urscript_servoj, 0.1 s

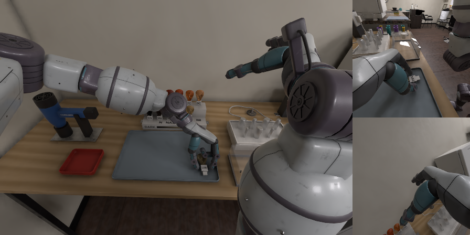R joints 62 -12 -17 139 -7 -89 60, 672 25 401, 62 68 -39, 79 -52 33, 119, tips 21 -14 152, 30 130 154, 6 130 155. L joints -54 130 60 107 139 -39 -32, 588 85 25, -48 -23 -84, -44 90 1, 19, tips 22 -30 153, 23 -86 155, 9 -55 93. Torso joints 397. Camera 227 36 538, 71 32 -63, 42 -91 0
servoj([1.0812, -0.2098, -0.2906, 2.4208, -0.1237, -1.5520, 1.0428]) # right
rq_move(0) # right
set_thumb([0.021, -0.014, 0.152]) # right
set_index([0.030, 0.130, 0.154]) # right
set_middle([0.006, 0.130, 0.155]) # right
servoj([-0.9338, 2.2690, 1.0393, 1.8619, 2.4315, -0.6824, -0.5506]) # left
rq_move(213) # left
set_thumb([0.022, -0.030, 0.153]) # left
set_index([0.023, -0.086, 0.155]) # left
set_middle([0.009, -0.055, 0.093]) # left
set_torso([0.397])

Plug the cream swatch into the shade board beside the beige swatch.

servoj([1.0810, -0.2097, -0.2901, 2.4197, -0.1231, -1.5508, 1.0428]) # right
servoj([-0.9406, 2.2714, 1.0392, 1.8586, 2.4306, -0.6793, -0.5549]) # left
rq_move(214) # left
set_thumb([0.021, -0.030, 0.154]) # left
set_index([0.023, -0.085, 0.155]) # left
